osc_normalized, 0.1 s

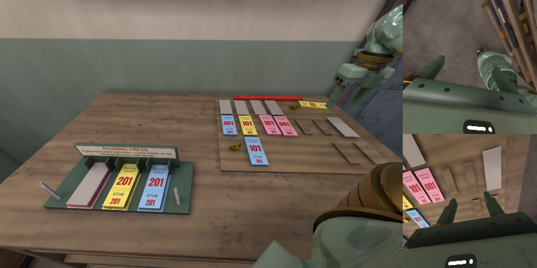R 274 -677 127, 0 1 -100, -63 -78 0, 62. L 320 403 58, 0 0 -100, 0 -100 0, 110. Base. Head -37 41. Camera 199 -50 385, 60 -45 -66, -60 -80 0

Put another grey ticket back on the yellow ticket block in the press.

[-0.054, -0.114, -0.057, 0.000, 0.000, 0.000, -0.13, 0.000, 0.000, 0.000, 0.000, 0.000, 0.000, -1.00, 0.000, 0.000, 0.000, 0.000, 0.000]
